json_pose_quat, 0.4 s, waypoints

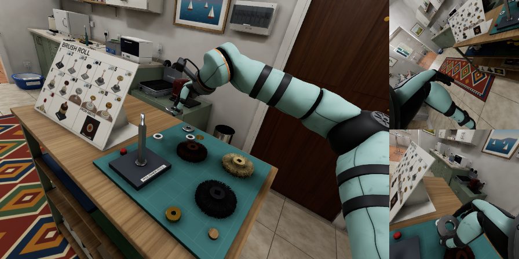R 669 -290 1036, 18 40 -90, 89 -46 -2, 31, tips 12 9 105, 13 68 105, 5 37 53. L 343 318 1100, 0 0 -100, -100 0 0, 81, tips 13 10 103, 18 -89 104, 3 -90 105. Base. Head -33 14. Camera 241 -51 1241, 70 -53 -48, -52 -84 17
{"right": {"position": [0.669, -0.290, 1.036], "rotation": [0.126, -0.835, -0.502, -0.185], "gripper": 0.031, "thumb": [0.012, 0.009, 0.105], "index": [0.013, 0.068, 0.105], "middle": [0.005, 0.037, 0.053]}, "left": {"position": [0.343, 0.318, 1.100], "rotation": [0.001, -0.707, 0.707, -0.001], "gripper": 0.081, "thumb": [0.013, 0.010, 0.103], "index": [0.018, -0.089, 0.104], "middle": [0.003, -0.090, 0.105]}, "base": [0.000, 0.000, 0.000], "head": [-0.579, 0.239]}

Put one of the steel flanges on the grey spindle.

{"right": {"position": [0.632, -0.190, 1.076], "rotation": [0.104, -0.831, -0.522, -0.163], "gripper": 0.016, "thumb": [0.014, 0.030, 0.101], "index": [0.015, 0.048, 0.102]}, "left": {"position": [0.343, 0.319, 1.100], "rotation": [0.000, -0.707, 0.707, -0.001]}}
